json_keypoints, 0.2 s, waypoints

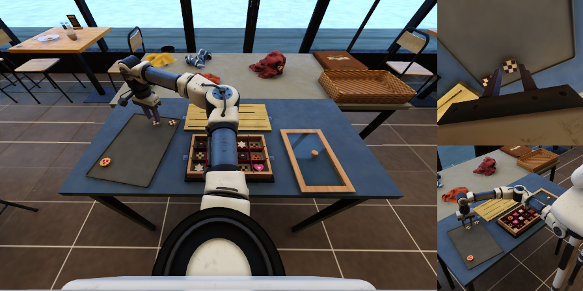R 789 298 31, 0 0 -100, 42 91 0, 38. Base. Head 0 52. Camera 246 0 511, 62 0 -78, 0 -100 0
{"arm": {"points": [788.7, 298.2, 151.3, 776.5, 271.6, 31.3, 801.0, 324.6, 31.3]}, "base": [0.0, 0.0, 0.000], "head": [0.000, 0.900]}

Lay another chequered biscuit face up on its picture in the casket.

{"arm": {"points": [788.4, 297.2, 149.2, 776.5, 270.9, 29.2, 801.0, 323.8, 29.3]}}
